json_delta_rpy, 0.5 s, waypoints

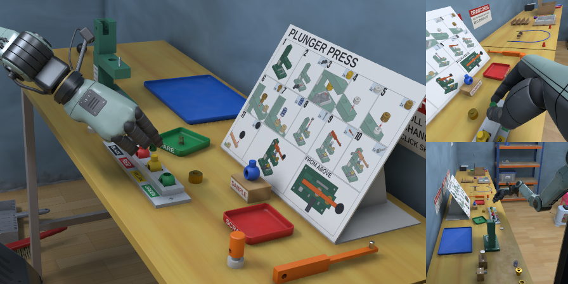R 87 -737 106, 69 -14 -71, -20 -98 0, 2, tips 20 40 148, 22 67 150, 8 54 76, -13 51 67. Camera -740 -1565 623, 71 58 -40, 65 -75 6

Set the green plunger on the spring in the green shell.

{"arm": {"position": {"x": -34.8, "y": -12.3, "z": 1.0}, "rotation": {"roll": 1.2, "pitch": 4.3, "yaw": -1.7}, "grip": 0.00, "thumb": {"thumb_x": 0.7, "thumb_y": 9.7, "thumb_z": -2.5}, "index": {"index_x": 2.0, "index_y": -8.8, "index_z": -3.0}, "middle": {"middle_x": 0.0, "middle_y": 0.0, "middle_z": -0.2}, "ring": {"ring_x": 0.0, "ring_y": 0.0, "ring_z": -0.1}}}
